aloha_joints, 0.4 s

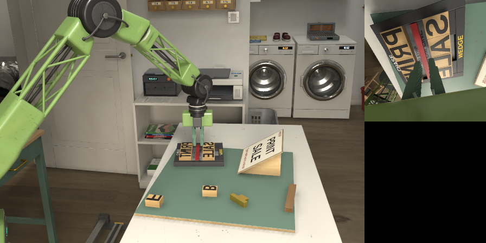R joints -14 40 92 0 48 -48, 889 208 53, 0 0 -100, 89 -46 0, 16. Torso joints 551. Base. Camera 284 -1084 651, 37 87 -33, 92 -40 -3
[-0.246, 0.703, 1.601, -0.004, 0.837, -0.840, 0.16, 0.551, 0.000, 0.000, 0.000]

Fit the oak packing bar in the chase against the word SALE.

[-0.145, 0.698, 1.572, 0.005, 0.877, -0.891, 0.37, 0.551, 0.000, 0.000, 0.000]
